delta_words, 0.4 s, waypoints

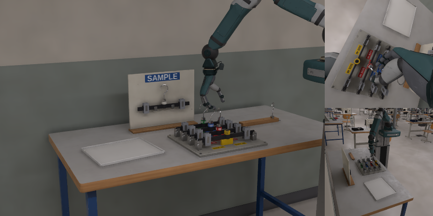R 248 402 1779, 60 80 7, -79 60 -9, 35, tips 15 22 125, 21 72 126, 4 72 126. Base. Camera 593, 0 23 97, 100 1 0

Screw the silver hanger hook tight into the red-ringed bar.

R right 7 near 6 ccw 52 open 1t500499500i500500500m500500500 B499500500
